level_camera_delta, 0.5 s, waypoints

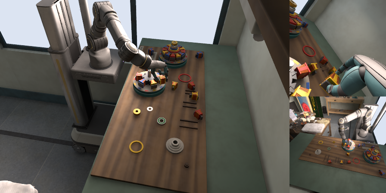R 79 630 782, 25 97 3, 96 -25 13, 16, tips 13 19 104, 12 58 105, 5 37 54. Base. Camera 765, 0 69 72, 100 0 0

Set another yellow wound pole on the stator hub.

R391508555501477500485t501516496i502483496m500501498
